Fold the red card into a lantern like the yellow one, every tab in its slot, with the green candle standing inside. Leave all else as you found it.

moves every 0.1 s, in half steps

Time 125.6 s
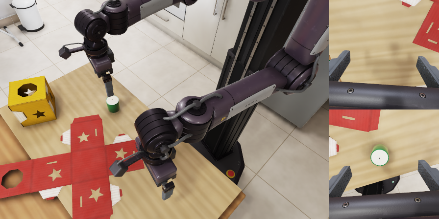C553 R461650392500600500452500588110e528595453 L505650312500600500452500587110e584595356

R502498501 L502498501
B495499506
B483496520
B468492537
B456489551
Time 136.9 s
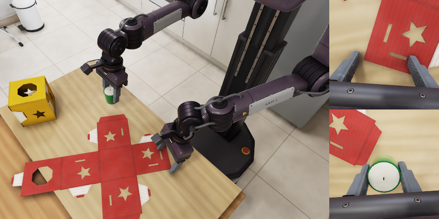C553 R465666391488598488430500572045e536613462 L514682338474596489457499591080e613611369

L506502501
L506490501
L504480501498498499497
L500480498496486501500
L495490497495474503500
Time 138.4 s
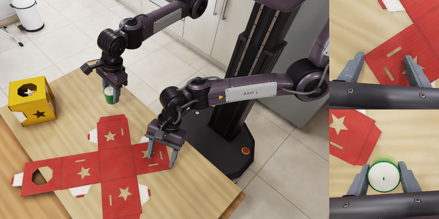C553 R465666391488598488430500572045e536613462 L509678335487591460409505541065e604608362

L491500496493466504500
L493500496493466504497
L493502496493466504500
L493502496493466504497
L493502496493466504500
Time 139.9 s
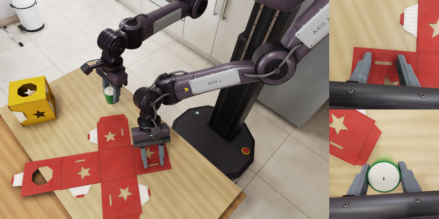C553 R465666391488598488430500572045e537613462 L504679333511584448402500480041e579600368

L504498499500500502497
L504498501
L502498501500500500497
hold
L502498500500500500497
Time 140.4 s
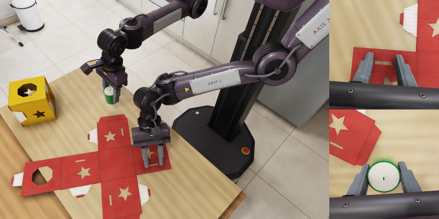C553 R465666391488598488430500572045e537613462 L504679333511585448402500480035e580600368

hold
L504498499500500500497
hold
L502498501500500500497
hold
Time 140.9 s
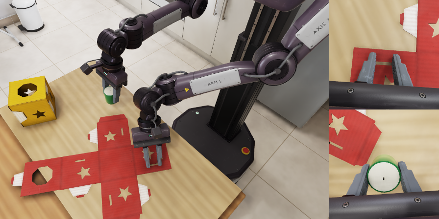C553 R465666391488598488430500572045e537613462 L504679333511585448402500480026e579600368

L502498501500500500497
hold
L504498499500500502497
hold
L504498499500500500497
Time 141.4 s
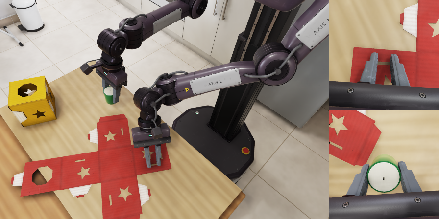C553 R465666391488598488430500572045e537613462 L504679333510585448402500480020e580600368

hold
L502498501500500500497
hold
L502498501500500500497
hold
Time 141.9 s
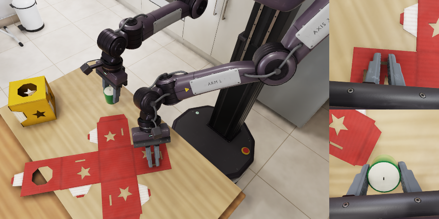C553 R465666391488598488430500572045e537613462 L504679333511585448402500480011e580600368

L502498500500500500497
hold
hold
L502502500
L502504500
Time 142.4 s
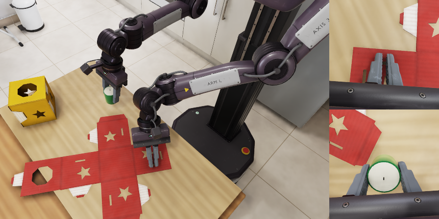C553 R465666391488598488430500572045e537613462 L504680333511585448402500480006e579600368

L502504500
L502504500e501500494
L504504499e502500491
L504504499
hold
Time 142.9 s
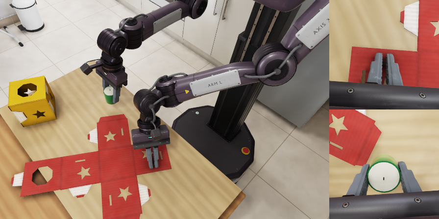C553 R465666391488598488430500572045e537613462 L504681332511585448402500480006e579600367

L502504501
hold
hold
L512504497
L521504493
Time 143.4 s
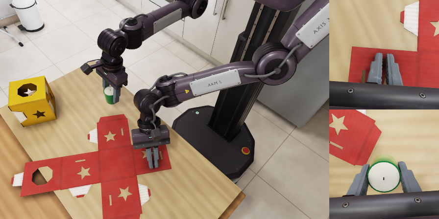C553 R465666391488598488430500572045e536613462 L504681332510585448402500480006e580600367

L538504485500502500500
L554504477500506500500
L564502473500510500500
L564502473500514498500
L560502474500518498500
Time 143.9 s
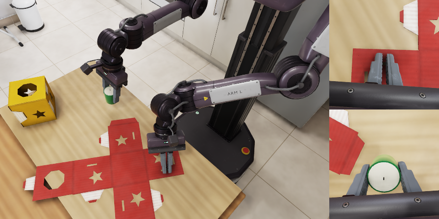C553 R465666391488598488430500572045e537613462 L516681327506585447401500488006e595606360

L554502477500520500500
L535502484500514500500
hold
hold
L502502500
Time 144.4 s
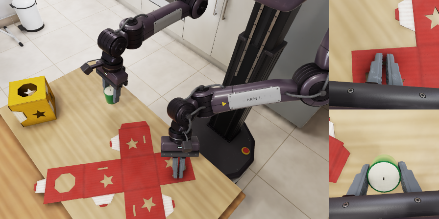C553 R465666391488598488430500572045e536613462 L523681324501585447400500498006e606607357

hold
L502502500500508500500
L502502500500518500500
L500502500500528500500
L500502500500536500500
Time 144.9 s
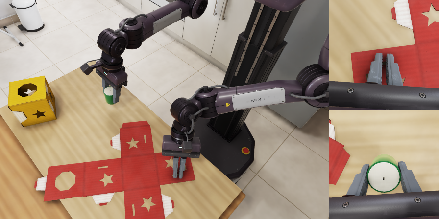C553 R465666391488598488430500572045e536613462 L523681324495585447400500509006e610607356

L500504500500538500500e540498489
L500504500500538500500
L498504499500538500500
L493504496500538500500
L488506493500538500500
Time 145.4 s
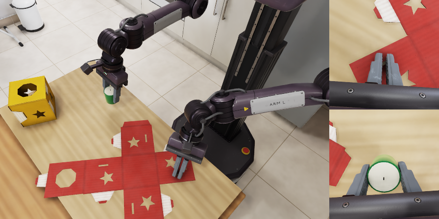C553 R465666391487598488430500572045e536613461 L522681324477585452410500544006e620607354

L483506490500538500500
L479506490500538500500
L475506491500538500500
L476506495500538500500
L477506497500538500500
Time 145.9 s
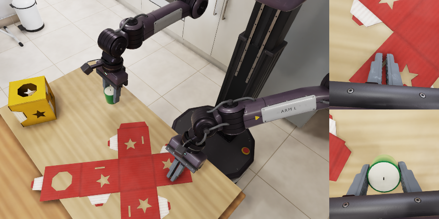C553 R465666391487598488430500572045e536613461 L517681323462585463431500572006e623605351

L473506498500538500500
L473506500500538500500
L474506504500536500500e484488477
L473506506500536502500
L473506506500538500500
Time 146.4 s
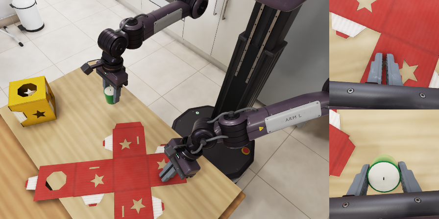C553 R465666391487598488430500572045e536613461 L511681323452585479460500592006e621603346

L473506506501538498500
L473506508501538496500
L474506510501538496500
L474506510501538496500
L476506512501538496500
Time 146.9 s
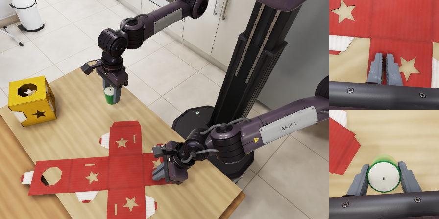C553 R465666391487598488430500572045e536613461 L505681324451587497495500600006e612599341

L478506511499536496500
L480506511499536496500
L478506511499538496500
L482506510499538496500
L484506512499536496500
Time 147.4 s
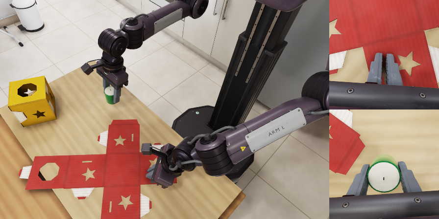C553 R465666391487598488430500572045e536613461 L501681326456589513529500596006e599594337

L486506511499536496500
L488506511497534497500
L492506510497530497500
L494506510497524497500
L494506508497518497500
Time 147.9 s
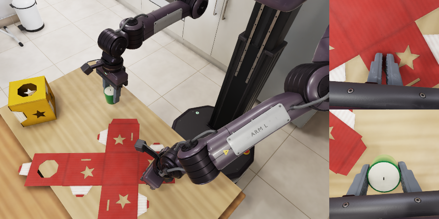C553 R465666391487598488430500572045e536613462 L499681327466591523556500583006e586587336

hold
hold
hold
L507466504500500502506
L525430500
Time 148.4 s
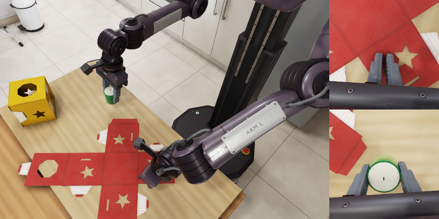C553 R465667391488598488430500572045e536613462 L499679328468592524559499581006e586586335

L559434488
R507496496 L589458484
R516498463500494500500 L602474478
R523500429500486500500 L601476477
R526500416500484500500 L599478477
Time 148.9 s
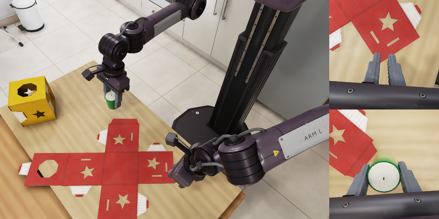C553 R467666383488598487427500568045e534612458 L521667323467591524559500581012e613587327

R525500414500484500500 L600480479
R526500416500484500500 L600480481
R528498418498484500500 L600478481
R528498418498484500500 L600478481
R528498416500484500500 L592480483
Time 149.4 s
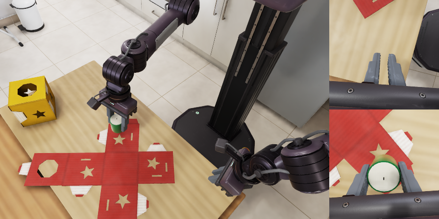C553 R475667359490599486417500556045e527609445 L549662316467591524559500581012e639580325

R526498416500484500500 L555486491
R526500416498482500500 L516494498
R524500416498482500500
R524498425498486500500
R516496455500492500500
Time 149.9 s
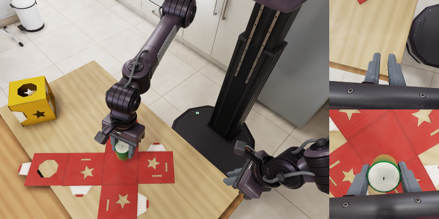C553 R481668335492598484410499543045e522600427 L556660314467591524559500581012e645577325

R507496488
hold
hold
hold
hold
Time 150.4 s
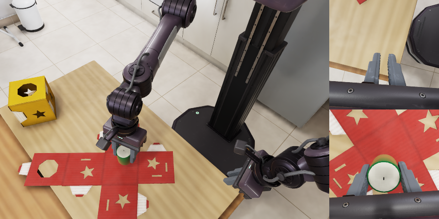C553 R482667334492599485409499541045e521599425 L556660315467591524559500581012e645577325

R499498502
R499498504 L499498504
hold
hold
hold
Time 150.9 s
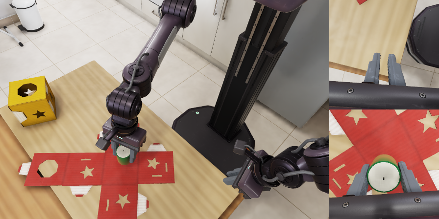C553 R482667334492599485409499541045e521599425 L556660315467591524559500581012e645577325

R499496504
Re498506499 Le497502495
R501496504e500516498 Le499508494
Re500522498 L500496502e501514494
Re500528498 Le501520496
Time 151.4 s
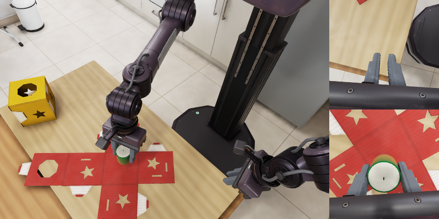C553 R482667334492599485409499541045e522603426 L556660315467591524559500581012e645578324

Re500534498 Le501524496
Re499536496 Le503526493
Re499536496 Le501526494
Re499534494 Le501528494
Re499530494 Le499526496
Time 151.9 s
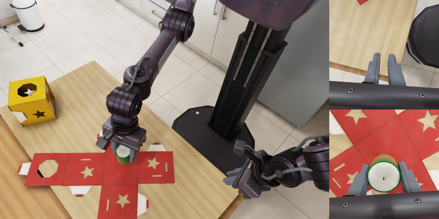C553 R482667334492599485409499542045e522613426 L556660315467591524559500581012e647584323

R500498502e499526494 Le499522496
Re499520494 L500500502e497518497
Le497514497
hold
hold
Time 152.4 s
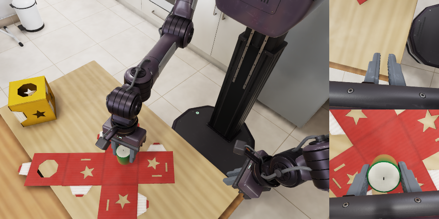C553 R482667334492599485409499542045e522619426 L556660315467591524559500581012e647588322

R498502500
R495518495
R489534490
R490544492
R495542495498498500500
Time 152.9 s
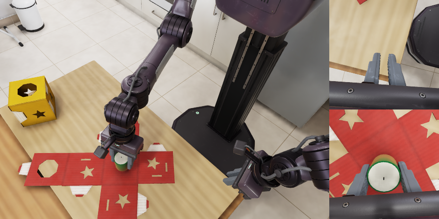C553 R480676331493599485409499541045e521617423 L556660314467591524559500581012e647588322

R498530500 L501498504
R500514502
hold
R501500504500500500527
hold
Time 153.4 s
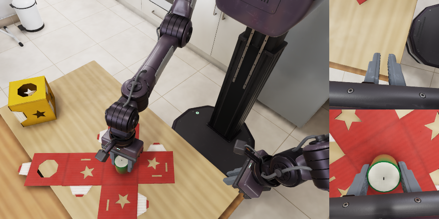C553 R480678331492598484409500541045e520616423 L556660315467591524559500581012e648588322

hold
hold
hold
hold
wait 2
R502456510
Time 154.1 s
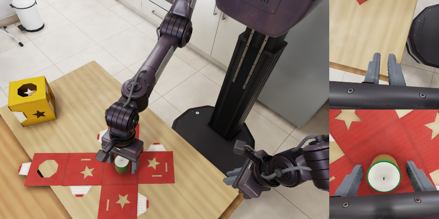C553 R480678331493599485409499541072e520616423 L556660315467591524559500581012e647588322

R502416516498502500500
R481418517493504504500
R454444513485508508460
R425476513480510511460
R407500513476512514460
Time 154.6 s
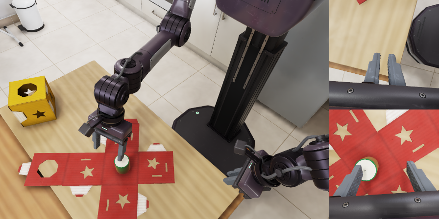C553 R468663335485595473411499546072e520620428 L556660315467591524559500581012e647588322

R401510515475514516500
R401510515473514517460
R401510515473514517471
R401512515473514517500
R400514513473512517500
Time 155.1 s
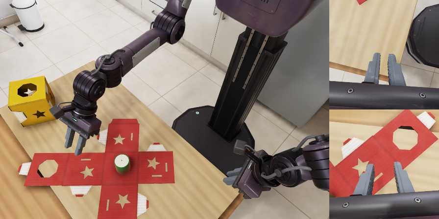C553 R440667338466582454419499558024e515621435 L556660315467591524559500581012e648588322

R405520508475512516500
R424542489478512513500
R445560476480510513500
R473542482
R495512495497502503500
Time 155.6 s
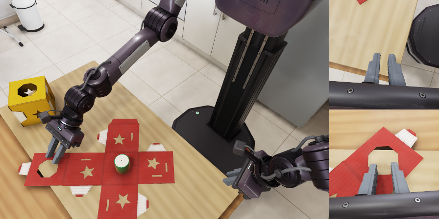C553 R424677335455571446423500564022e508616431 L556660314467591524559500581012e648588322

hold
hold
hold
hold
R502500500
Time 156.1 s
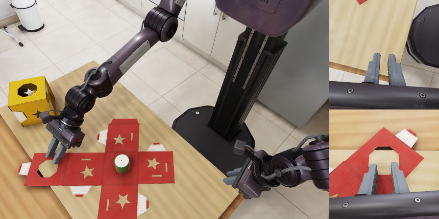C553 R425677335455571446424500564022e508616431 L556660315467591524559500581012e648588322

hold
hold
hold
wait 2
Re509496486
R498502499
